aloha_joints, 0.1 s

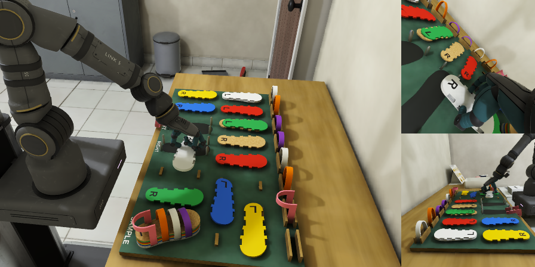R joints 1 -7 27 140 -45 22 71, 385 113 63, -4 -1 -100, 99 -11 -4, 22, tips 14 15 91, 14 62 92, 5 38 54. Torso joints 461. Base. Camera 488 -570 650, -8 79 -61, 99 10 1
[0.016, -0.124, 0.467, 2.448, -0.777, 0.387, 1.234, 0.27, 0.014, 0.015, 0.091, 0.014, 0.062, 0.092, 0.005, 0.038, 0.054, 0.461, 0.000, 0.000, 0.000]

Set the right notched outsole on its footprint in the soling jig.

[-0.140, -0.149, 0.255, 2.406, -0.345, 0.374, 0.566, 0.08, 0.013, 0.018, 0.089, 0.015, 0.058, 0.090, 0.005, 0.038, 0.054, 0.461, 0.000, 0.000, 0.000]
